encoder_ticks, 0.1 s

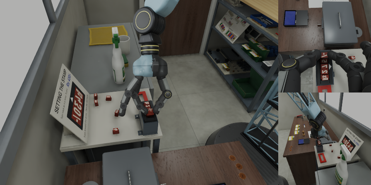R joints 41 50 21 104 36 36 -37, 719 -132 122, 23 54 -81, 93 -36 3, 13, tips 0 -20 175, 30 94 176, 0 16 177, -30 95 176. Torso joints 603. Camera 931 253 598, -30 -67 -68, -91 41 -1
2515,2613,2285,3228,2452,2461,1629,13,0,-20,175,30,94,176,0,16,177,-30,95,176,603

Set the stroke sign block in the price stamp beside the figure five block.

2515,2614,2285,3228,2453,2460,1628,0,0,-14,173,30,94,176,0,6,173,-30,95,176,603
